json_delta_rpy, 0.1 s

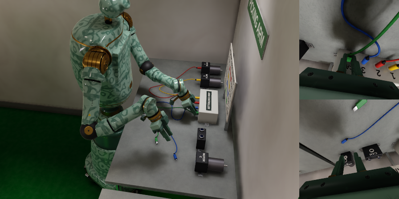R 421 -328 928, 54 -8 -84, 13 99 -2, 30. L 539 -25 847, 53 0 -85, -2 100 0, 14. Base. Camera 521 -1309 1932, -15 77 -62, 98 19 -1

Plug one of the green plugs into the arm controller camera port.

{"left": {"rotation": {"roll": 0.1, "pitch": -0.1, "yaw": 0.0}, "grip": 0.26}}
